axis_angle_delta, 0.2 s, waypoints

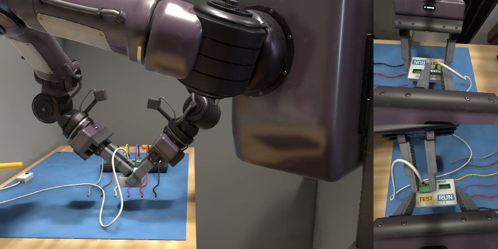R 403 106 78, 54 46 -70, 65 -76 0, 75. L 404 130 101, -58 -50 -64, -65 76 0, 19. Base. Camera -215 582 334, 68 -71 -18, -72 -69 1

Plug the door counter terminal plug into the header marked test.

right position: 0.0 0.0 -0.1; rotation: -0.90 0.33 0.27 0.3; gripper: 6.5
left position: 0.0 0.0 0.1; rotation: -0.42 0.49 -0.76 0.2; gripper: 3.4
